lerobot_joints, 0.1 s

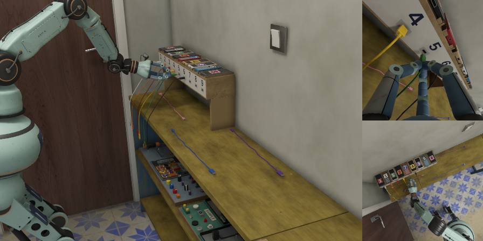R joints -24 49 93 53 -54 35, 693 154 941, 91 -28 -30, -13 -89 44, 0, tips 0 -8 146, 5 2 146, -7 5 147. Torso joints 277. Base. Camera -29 -1588 1460, 38 85 -37, 90 -43 -5
{"j1.pos": -24.3, "j2.pos": 49.3, "j3.pos": 93.4, "j4.pos": 53.2, "j5.pos": -53.7, "j6.pos": 35.2, "grip.pos": 0, "thumb_x.pos": 0.0, "thumb_y.pos": -8.5, "thumb_z.pos": 146.4, "index_x.pos": 4.7, "index_y.pos": 2.5, "index_z.pos": 145.7, "middle_x.pos": -6.7, "middle_y.pos": 4.5, "middle_z.pos": 146.8, "t1.pos": 276.8, "forward.pos": 0.0, "left.pos": 0.0, "turn_left.pos": 0.0}

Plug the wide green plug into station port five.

{"j1.pos": -24.1, "j2.pos": 49.8, "j3.pos": 92.4, "j4.pos": 53.4, "j5.pos": -53.8, "j6.pos": 34.8, "grip.pos": 0, "thumb_x.pos": 0.0, "thumb_y.pos": 0.7, "thumb_z.pos": 141.4, "index_x.pos": -5.4, "index_y.pos": -3.4, "index_z.pos": 138.7, "middle_x.pos": 5.4, "middle_y.pos": -3.5, "middle_z.pos": 138.8, "t1.pos": 276.8, "forward.pos": 0.0, "left.pos": 0.0, "turn_left.pos": 0.0}
